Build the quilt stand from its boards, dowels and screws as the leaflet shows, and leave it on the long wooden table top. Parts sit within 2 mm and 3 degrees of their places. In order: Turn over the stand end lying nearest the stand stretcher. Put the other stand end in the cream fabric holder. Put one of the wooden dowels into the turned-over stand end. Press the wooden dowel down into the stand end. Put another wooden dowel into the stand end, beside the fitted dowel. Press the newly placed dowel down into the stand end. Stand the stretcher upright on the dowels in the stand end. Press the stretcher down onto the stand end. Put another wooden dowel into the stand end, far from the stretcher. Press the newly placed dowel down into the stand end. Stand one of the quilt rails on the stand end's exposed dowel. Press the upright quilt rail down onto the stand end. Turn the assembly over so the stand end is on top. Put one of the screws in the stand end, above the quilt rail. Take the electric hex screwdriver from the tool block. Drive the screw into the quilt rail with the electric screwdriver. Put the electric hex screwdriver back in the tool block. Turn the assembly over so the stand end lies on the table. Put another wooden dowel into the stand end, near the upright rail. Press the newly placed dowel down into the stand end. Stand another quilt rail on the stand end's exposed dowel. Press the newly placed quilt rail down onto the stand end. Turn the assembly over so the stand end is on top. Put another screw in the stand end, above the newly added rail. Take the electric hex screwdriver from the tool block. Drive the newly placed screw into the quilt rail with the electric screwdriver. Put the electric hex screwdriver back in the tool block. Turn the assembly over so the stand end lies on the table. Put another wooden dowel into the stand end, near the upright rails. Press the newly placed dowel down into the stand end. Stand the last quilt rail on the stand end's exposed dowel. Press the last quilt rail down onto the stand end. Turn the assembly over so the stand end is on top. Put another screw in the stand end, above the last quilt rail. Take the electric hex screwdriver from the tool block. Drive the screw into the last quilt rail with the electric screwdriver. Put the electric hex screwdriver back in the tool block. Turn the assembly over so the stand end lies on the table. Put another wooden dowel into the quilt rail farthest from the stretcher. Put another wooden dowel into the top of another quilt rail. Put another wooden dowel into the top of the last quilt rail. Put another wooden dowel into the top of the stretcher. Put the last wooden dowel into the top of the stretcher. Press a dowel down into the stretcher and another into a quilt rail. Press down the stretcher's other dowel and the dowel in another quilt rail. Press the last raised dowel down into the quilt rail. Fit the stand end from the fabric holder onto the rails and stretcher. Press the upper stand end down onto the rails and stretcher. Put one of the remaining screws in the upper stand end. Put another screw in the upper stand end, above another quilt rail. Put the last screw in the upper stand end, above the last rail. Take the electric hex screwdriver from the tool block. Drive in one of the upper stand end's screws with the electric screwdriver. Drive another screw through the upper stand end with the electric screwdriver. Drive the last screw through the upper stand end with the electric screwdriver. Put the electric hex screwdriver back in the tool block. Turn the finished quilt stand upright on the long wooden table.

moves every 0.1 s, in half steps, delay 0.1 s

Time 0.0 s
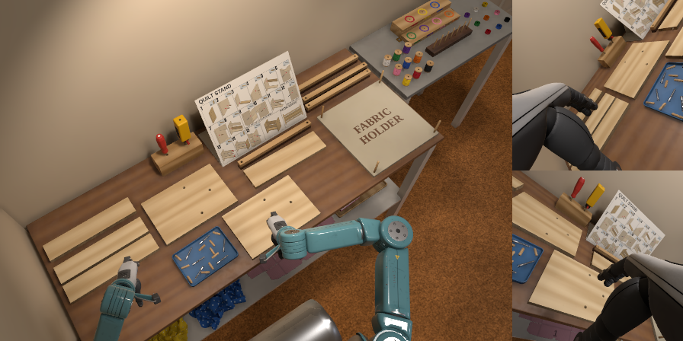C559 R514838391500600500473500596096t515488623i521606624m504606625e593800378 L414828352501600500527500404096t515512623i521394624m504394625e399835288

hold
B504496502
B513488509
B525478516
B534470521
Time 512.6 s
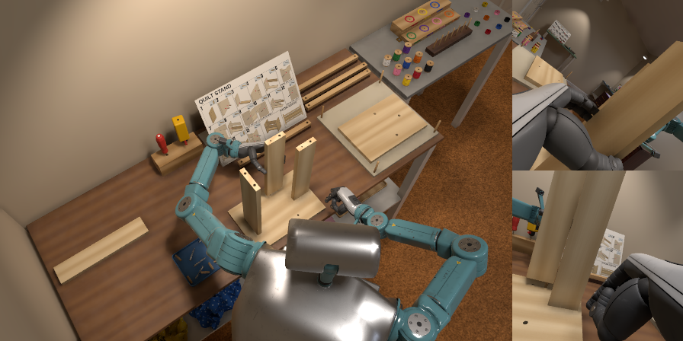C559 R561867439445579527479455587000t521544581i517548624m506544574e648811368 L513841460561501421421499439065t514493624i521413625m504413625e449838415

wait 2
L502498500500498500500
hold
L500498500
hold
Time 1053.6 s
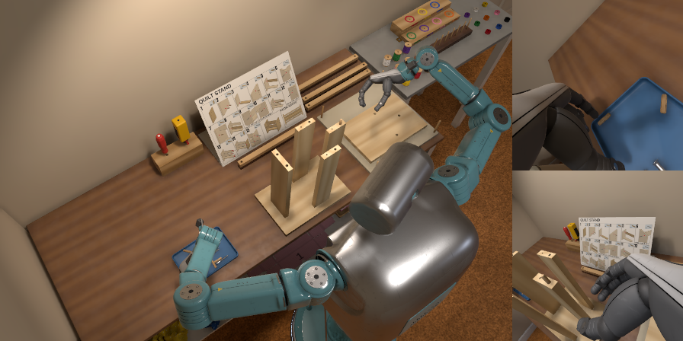C559 R592801493462558428425527561038t515520624i521574625m504573625e680795471 L449880381517598512579479557049t515497624i515410625m507456574e463790327

L500520502
L502522500
L502516500
L500512500
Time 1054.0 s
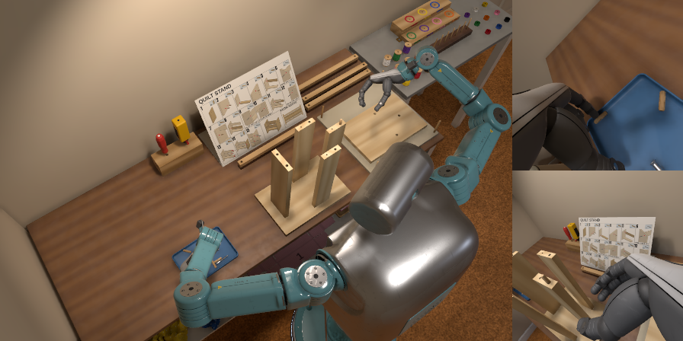C559 R591801493462558428425527561038t515520624i521574625m504573625e680795471 L449884381517598512579479558049t515497624i515410625m507456574e462791329

L500510500
L504506502
L507502507
L513500511
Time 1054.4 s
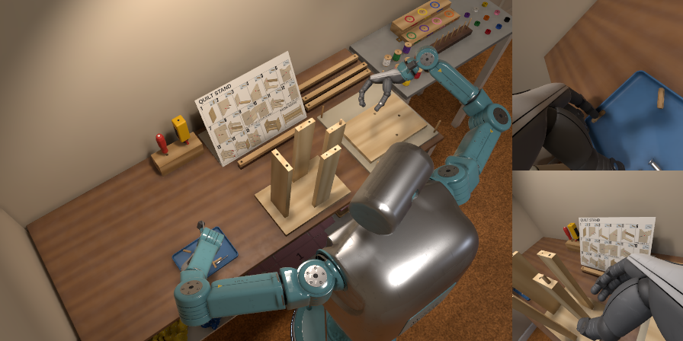C559 R591801493462558428425527561038t515520624i521574625m504573625e680795471 L450885381517598512579479558049t515497624i515410625m507456574e462792330

L519500516
L523500516
L525500516
L525500518
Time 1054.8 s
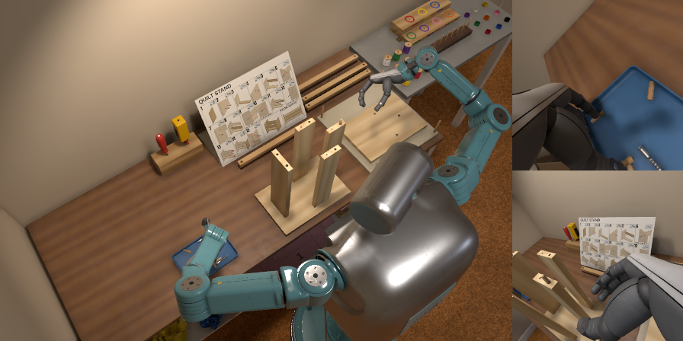C559 R592801493462558428425527561038t515520624i521574625m504573625e680795471 L454885385516598512579479558049t515497624i515410625m507456574e462792333

L521500516
L513498509
L506492504
L500482500
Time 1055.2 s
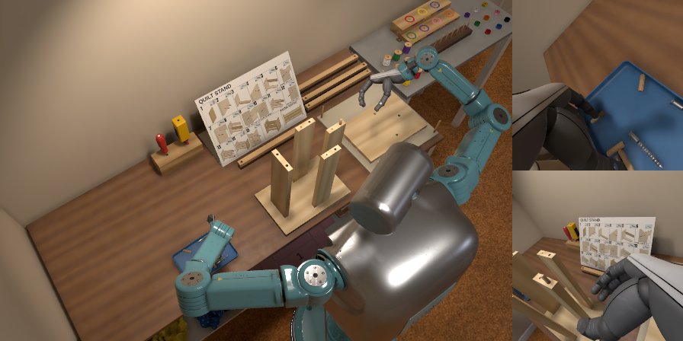C559 R592801493462558428425527561038t515520624i521574625m504573625e680795471 L457885387516598512579479558049t515497624i515410625m507456574e462792336

L496472498
L496464498
L498462498
L500476500
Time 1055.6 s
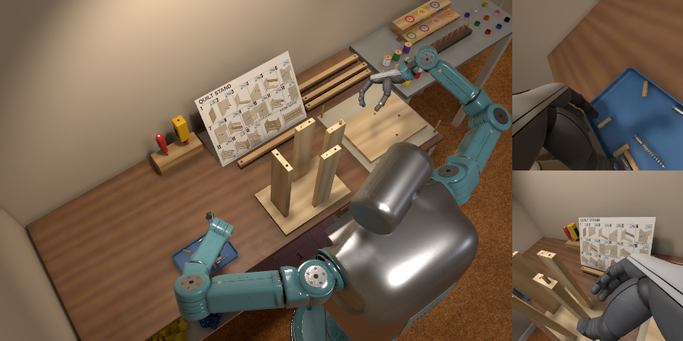C559 R592801493462558428425527561038t515520624i521574625m504573625e680795471 L457878386517598512579479557049t515497624i515410625m507456574e462790332

L498492500
hold
L500500500
hold
L496506496498502504500t501497497i500506492
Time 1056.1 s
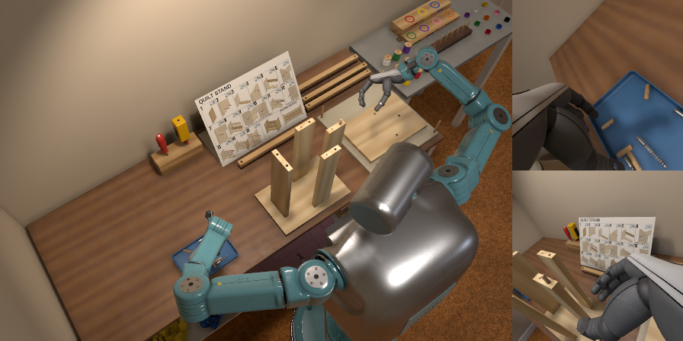C559 R592801493462558428425527561038t515520624i521574625m504573625e680795471 L457877387517598512579479557049t515497624i515410625m507456574e462790332

L491516485493504509500t500492490i500511483
L484528477489508515500t501488483i501510484
L480536470486510519500t500491485i501509490e499520508
L480534472488508519500t501490491i501510497e502530504
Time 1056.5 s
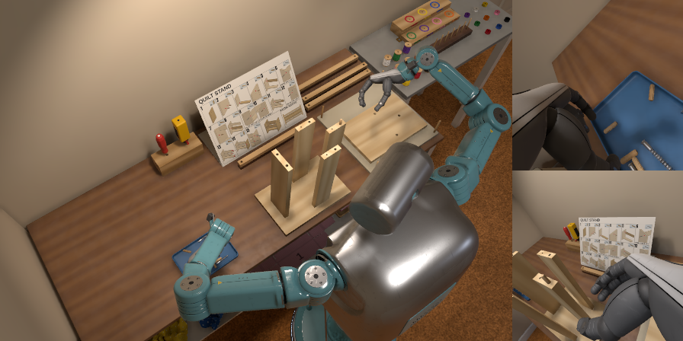C559 R592801493462558428425527561038t515520624i521574625m504573625e680795471 L454881383509599506583489555032t516486612i516422609m507456574e462792333

L486524479491506515500t501490497i501511500e502524502
L491514487495504510500t501489499i501511500e501512506
Lt501491500i501505500
Li501504500
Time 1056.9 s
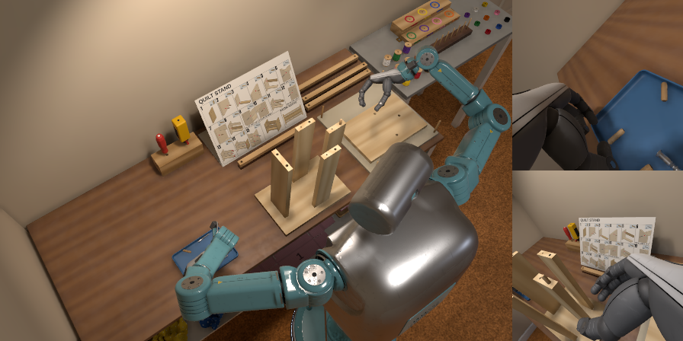C559 R592801493462558428425527561038t515520624i521574625m504573625e680795471 L451885379500600500585500552014t517474606i517435608m507456574e462795334

Lt500495500i500502500
Lt500501498i501506498m500500499
Lt500503500i500501500m499500500
Lt500499500
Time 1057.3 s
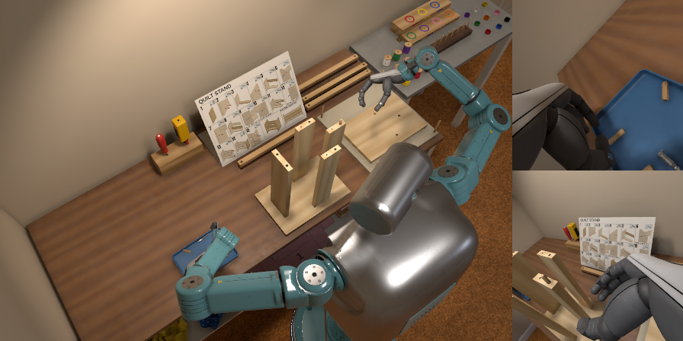C559 R592801493462558428425527561038t515520624i521574625m504573625e680795471 L451886379500600500585500552007t517470606i518440607m507456574e462795334

Lt501492497i501506497m500500498
Lt500498500i500499500m501500500
Lt500500501m500500501
Li499496502
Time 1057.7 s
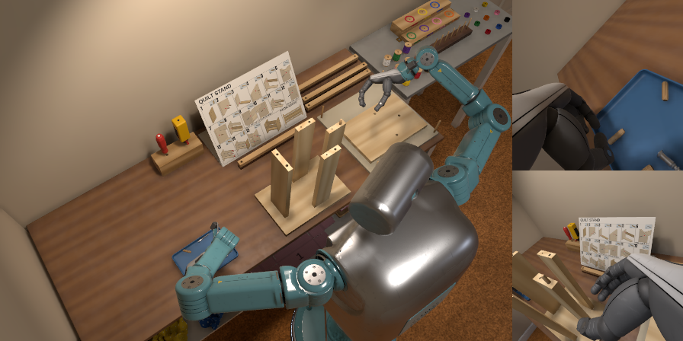C559 R592801493462558428425527561038t515520624i521574625m504573625e680795471 L451885379500600500585500552003t518467605i519441606m507457573e462795334

hold
hold
L500516500
L500530500
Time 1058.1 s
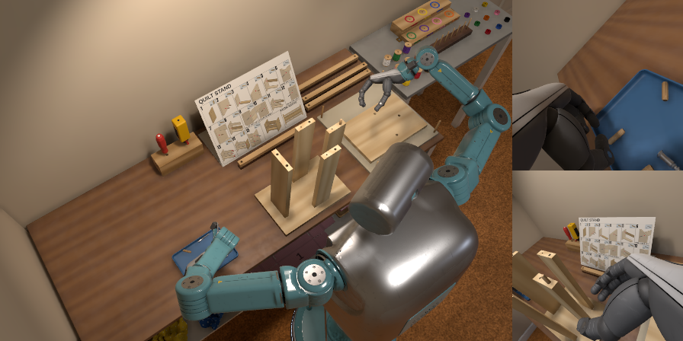C559 R592801493462558428425527561038t515520624i521574625m504573625e680795471 L451887379500600500585500552006t518468607i518438608m506457575e462796334

L500536500498498500500
L500530500
L500522500
L500514500
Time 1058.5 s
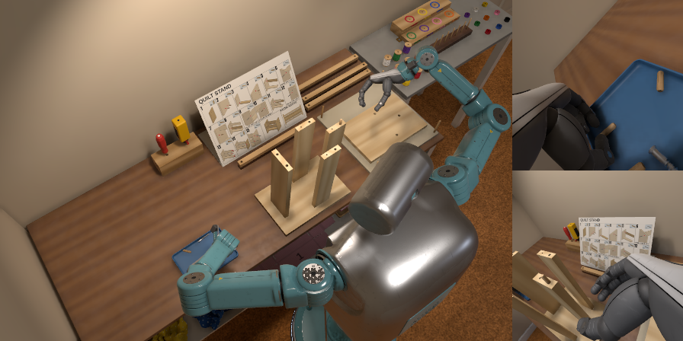C559 R592801493462558428425527561038t515520624i521574625m504573625e680795471 L451893379500600499585500553006t518468607i518438608m506457575e462799338

hold
L500502500
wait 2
Lt500495500i500505500
hold
L500502500i501505500
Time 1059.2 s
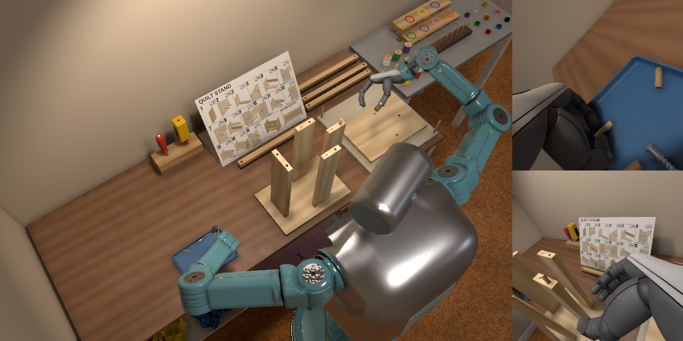C559 R592801493462558428425527561038t515520624i521574625m504573625e680795471 L451894379500600500585500553001t518465607i518441608m506457575e462799338

Li501505500
Li501505500
Lt500503499i499500500
Lt501500498i500501499m500500498
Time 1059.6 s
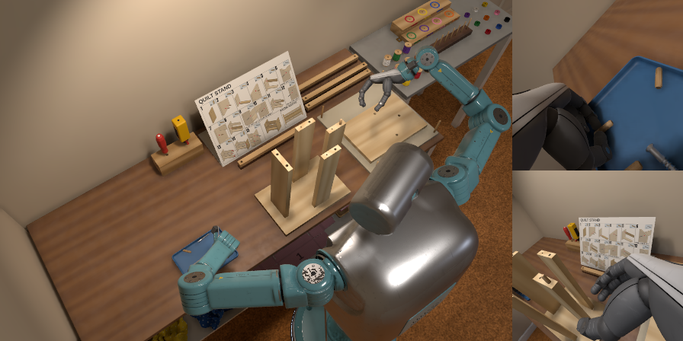C559 R592801493462558428425527561038t515520624i521574625m504573625e680795471 L451894379500600500585500553000t517464607i519445608m506457575e462799338

Lt501498498m500500497
Li500503499m500500497
Lm500500497
Lt500498499m500500497
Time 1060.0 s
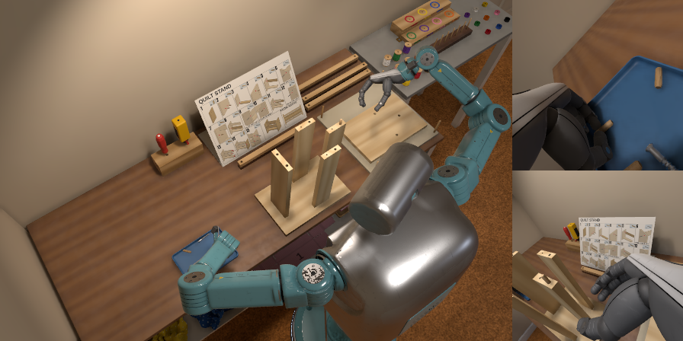C559 R592801493462558428425527561038t515520624i521574625m504573625e680795471 L451894379500600500585500553000t518464605i519445607m506456572e462799338

Li501503499m500500497
Lt500497499m500500497
L500500500t500496499i501504498m500500497
L500496500t500493497i501507496m500500497
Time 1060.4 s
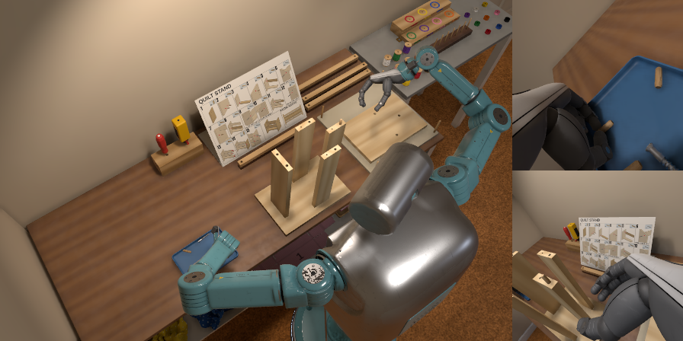C559 R592801493462558428425527561038t515520624i521574625m504573625e680795471 L451894379500600500585500553000t518464605i519446607m506456568e462799338

L500492500t501490495i502510494
L500488500m500499498
L500484500t501490495m500499498
L500478500i502510494m500499498
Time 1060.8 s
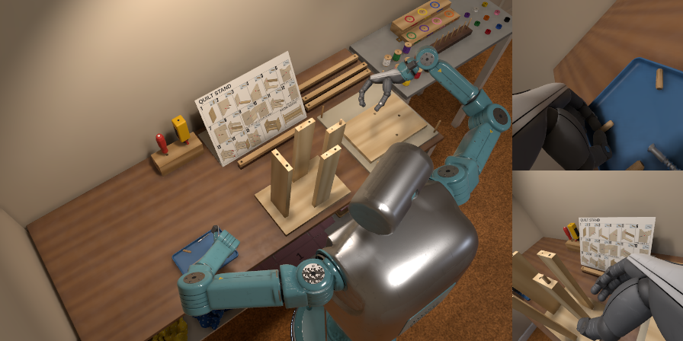C559 R592801493462558428425527561038t515520624i521574625m504573625e680795471 L451892379500600500585500553000t518463605i519446607m506456565e462798337

L500476500
L500476500
L500478500
L500486500
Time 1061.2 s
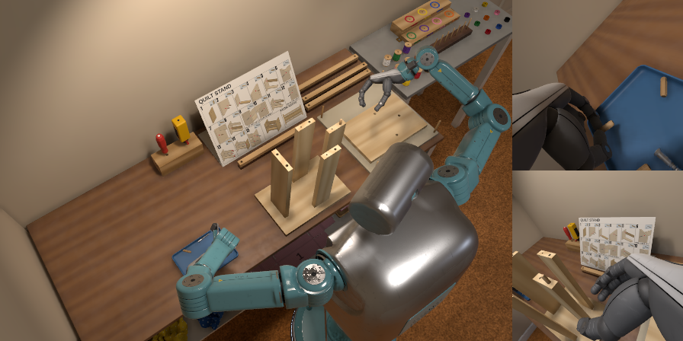C559 R592801493462558428425527561038t515520624i521574625m504573625e680795471 L451887379500600500585500553000t518463605i521446608m506455563e462796335

hold
hold
hold
L500490518506494499500
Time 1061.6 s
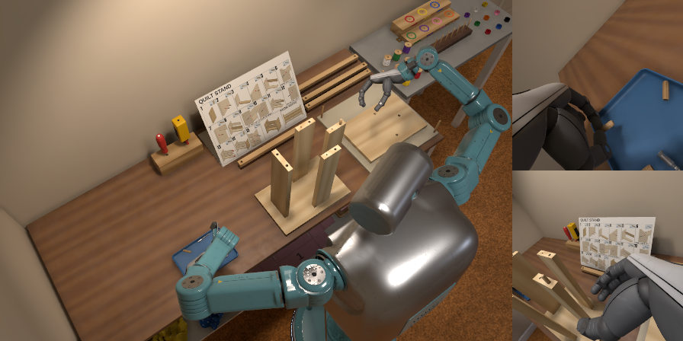C559 R592801493462558428425527561038t515520624i521574625m504573625e680795471 L451886379500600500585500553000t518463605i521446608m506455563e462796334

L503478538514486495500
L505466561521476492500
L510458575525470490500
L515448586527466488500
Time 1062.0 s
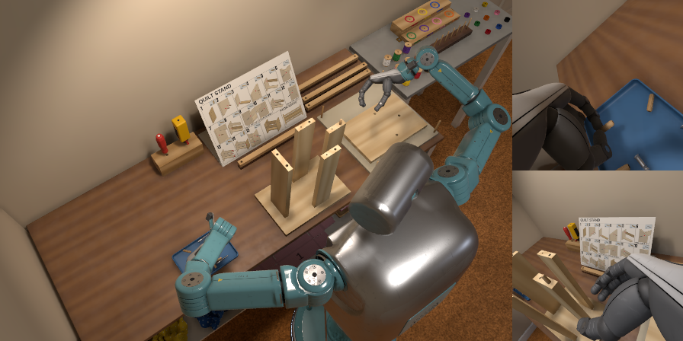C559 R592801493462558428425527561038t515520624i521574625m504573625e680795471 L453879391504599513576488564000t518463605i521446608m506455563e462794338

L519442588529466484500
L521438588530466482500
L525436584530468480500i500511493m500500499
L529432581528470480500
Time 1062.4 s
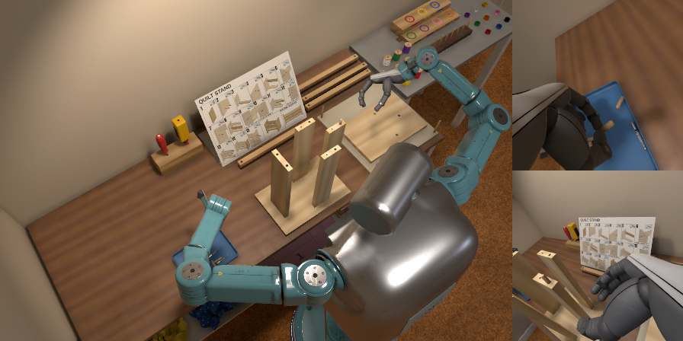C559 R592801493462558428425527561038t515520624i521574625m504573625e680795471 L457866410510593536555465576000t518463605i521446608m506455563e461791344

L532428577526472478500e500476522
L534424573526474476500e502474526
L538422570524476474500
L539422564522478472500
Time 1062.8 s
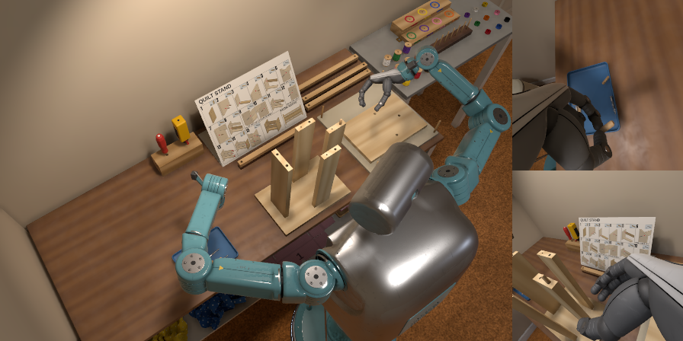C559 R592801493462558428425527561038t515520624i521574625m504573625e680795471 L465850426516582554532444576000t518463606i521447608m506455562e462786349

L541420560522480472500
L541416556520482472500
L544414550519484471500
L546410546519484469500
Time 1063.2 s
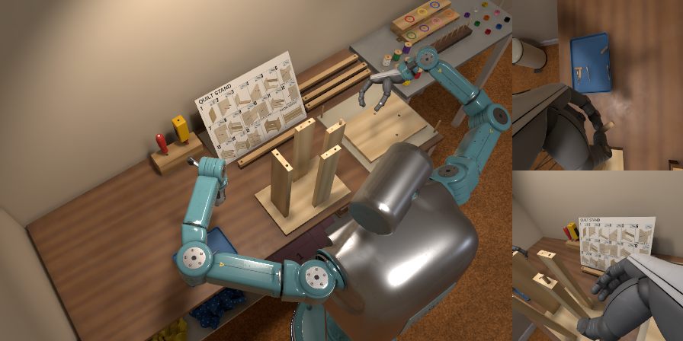C559 R592801493462558428425527561038t515520624i521574625m504573625e680795471 L474832438523570568509429570000t518463606i521447608m506455562e462783353

L547410540517486469500
L547408536517490467500t502490495i500511492
L546406530515492467500e503480508
L546404526515492467500e503476506
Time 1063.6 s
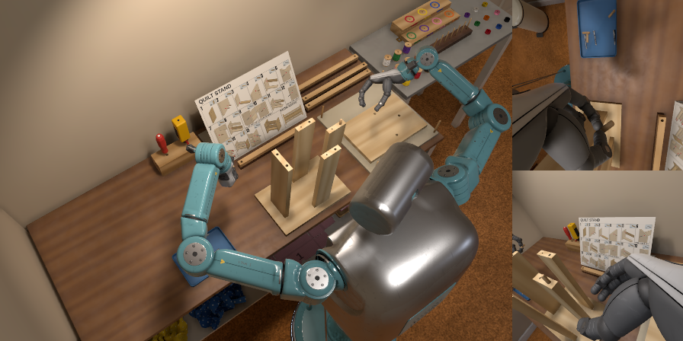C559 R592801493462558428425527561038t515520624i521574625m504573625e680795471 L484812446531555578486422561000t519463606i520446608m506455562e463779355

L548404520513494467500
L549402514511496467500
L549404510511498467500
L557420515509498463500
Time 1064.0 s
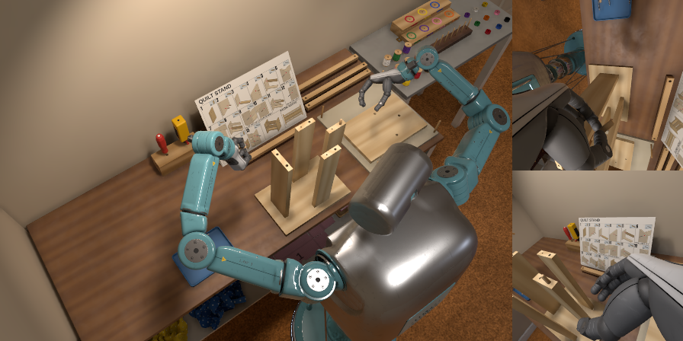C559 R592801493462558428425527561038t515520624i521574625m504573625e680796471 L495791450539540583465423553000t519463606i519447608m506455562e464775358

L566440524506496458500
L575466537500492454500
L585486543494488449500
L584498545490486447500
